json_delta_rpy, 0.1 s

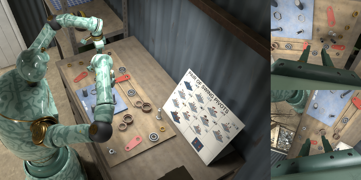R 426 -174 284, 3 2 -100, 73 68 3, 38. L 515 186 225, 0 0 -100, 9 100 0, 38. Base. Camera 207 -960 1233, 28 59 -75, 90 -44 -1

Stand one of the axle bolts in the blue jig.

{"right": {"position": {"x": 21.9, "y": -7.3, "z": -12.3}, "rotation": {"roll": 0.6, "pitch": -0.3, "yaw": -9.6}}, "left": {"position": {"x": -4.2, "y": 10.2, "z": -9.0}, "rotation": {"roll": 0.2, "pitch": 0.3, "yaw": -1.8}}}
